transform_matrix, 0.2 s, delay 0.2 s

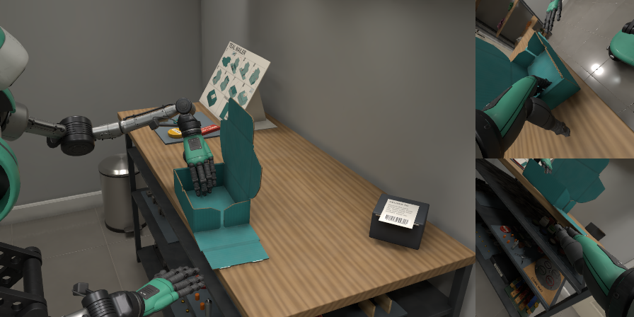R 411 -251 703, 37 20 -91, 79 45 42, 30, tips 56 104 75, 26 144 97, 5 154 102, -17 142 101, -40 124 84. L 614 131 801, 11 6 -99, 11 99 7, 95, tips 15 7 124, 21 -101 125, 4 -104 126, -12 -102 122, -28 -101 104. Base. Camera 216 -1054 1452, 37 83 -42, 91 -40 1
right matrix: -0.489 0.789 0.372 0.411 0.872 0.448 0.196 -0.251 -0.012 0.420 -0.907 0.703; gripper: 0.030; thumb: 0.056 0.104 0.075; index: 0.026 0.144 0.097; middle: 0.005 0.154 0.102; ring: -0.017 0.142 0.101; little: -0.040 0.124 0.084
left matrix: -0.988 0.110 0.108 0.614 0.117 0.991 0.060 0.131 -0.100 0.072 -0.992 0.801; gripper: 0.095; thumb: 0.015 0.007 0.124; index: 0.021 -0.101 0.125; middle: 0.004 -0.104 0.126; ring: -0.012 -0.102 0.122; little: -0.028 -0.101 0.104
base: 0.000 0.000 0.000

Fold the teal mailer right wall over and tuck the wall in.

right matrix: -0.490 0.790 0.369 0.428 0.872 0.449 0.196 -0.253 -0.011 0.418 -0.908 0.704; index: 0.027 0.144 0.097; middle: 0.004 0.154 0.102; ring: -0.017 0.145 0.097; little: -0.040 0.125 0.084
left matrix: -0.989 0.112 0.099 0.614 0.122 0.987 0.101 0.132 -0.086 0.112 -0.990 0.787; gripper: 0.096; thumb: 0.015 0.008 0.124; index: 0.021 -0.102 0.125; middle: 0.004 -0.108 0.126; little: -0.028 -0.102 0.104
